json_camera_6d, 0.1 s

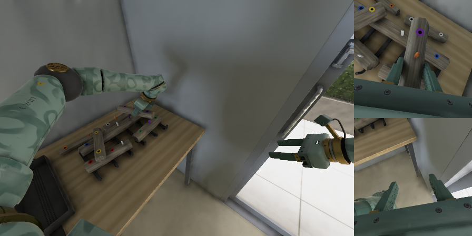R 357 109 456, -46 18 87, 75 -44 49, 66. L -205 -35 659, -57 48 67, 31 -62 72, 39. Base. Head 20 41. Camera 577, 0 -75 -66
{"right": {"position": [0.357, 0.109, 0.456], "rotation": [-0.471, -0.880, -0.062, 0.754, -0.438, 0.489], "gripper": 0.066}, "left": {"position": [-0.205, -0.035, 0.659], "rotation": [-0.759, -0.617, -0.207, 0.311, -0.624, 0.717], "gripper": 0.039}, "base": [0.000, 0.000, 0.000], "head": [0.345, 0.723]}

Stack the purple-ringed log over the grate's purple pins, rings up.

{"right": {"position": [0.357, 0.110, 0.456], "rotation": [-0.471, -0.880, -0.063, 0.754, -0.438, 0.490], "gripper": 0.066}, "left": {"position": [-0.212, -0.034, 0.694], "rotation": [-0.756, -0.619, -0.212, 0.316, -0.629, 0.711], "gripper": 0.029}, "base": [0.000, 0.000, 0.000], "head": [0.342, 0.723]}
